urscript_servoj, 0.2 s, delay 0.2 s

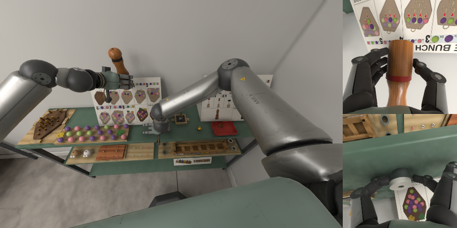R joints 95 10 -122 103 -57 -30 101, 546 -18 6, 46 4 -89, 15 98 12, 42, tips 0 -27 129, 23 100 132, 0 33 131, -23 102 129. L joints 69 48 -53 111 -58 -30 13, 683 123 302, 75 -40 -53, 47 88 0, 52, tips 0 36 145, 23 -32 147, 0 -34 146, -23 -30 147. Torso joints 761. Base. Camera 133 -14 635, 64 -13 -76, -19 -98 0
servoj([1.6517, 0.1798, -2.1244, 1.8052, -0.9921, -0.5278, 1.7592]) # right
rq_move(171) # right
set_thumb([0.000, -0.027, 0.129]) # right
set_index([0.023, 0.100, 0.132]) # right
set_middle([0.000, 0.033, 0.131]) # right
set_ring([-0.023, 0.102, 0.129]) # right
servoj([1.2115, 0.8325, -0.9240, 1.9459, -1.0203, -0.5232, 0.2318]) # left
rq_move(151) # left
set_thumb([0.000, 0.036, 0.145]) # left
set_index([0.023, -0.032, 0.147]) # left
set_middle([0.000, -0.034, 0.146]) # left
set_ring([-0.023, -0.030, 0.147]) # left
set_torso([0.761])
set_base([0.000, 0.000, 0.0000])

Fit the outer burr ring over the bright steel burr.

servoj([1.6776, 0.1922, -2.1031, 1.8303, -1.0206, -0.5110, 1.7735]) # right
rq_move(205) # right
set_thumb([0.000, -0.022, 0.127]) # right
set_index([0.023, 0.091, 0.138]) # right
set_middle([0.000, 0.020, 0.127]) # right
set_ring([-0.023, 0.093, 0.137]) # right
servoj([1.2123, 0.8332, -0.9234, 1.9481, -1.0217, -0.5235, 0.2339]) # left
rq_move(181) # left
set_thumb([0.000, 0.008, 0.137]) # left
set_index([0.023, -0.017, 0.143]) # left
set_middle([0.000, -0.017, 0.142]) # left
set_ring([-0.023, -0.018, 0.144]) # left
set_base([0.000, 0.000, -0.0002])
